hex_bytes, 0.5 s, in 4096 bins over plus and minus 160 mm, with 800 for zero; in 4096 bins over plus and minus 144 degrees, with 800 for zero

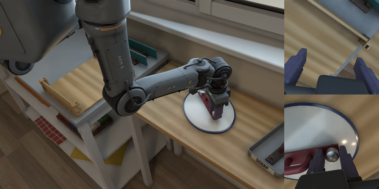R 177 809 728, 0 100 -1, 21 -1 -98, 32. L -269 661 1048, 0 100 0, 93 0 -37, 94. Base. Camera 1643, -9 68 73, 99 14 0

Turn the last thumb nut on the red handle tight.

8057F980A80080147CA9A800800800800800800000800800800
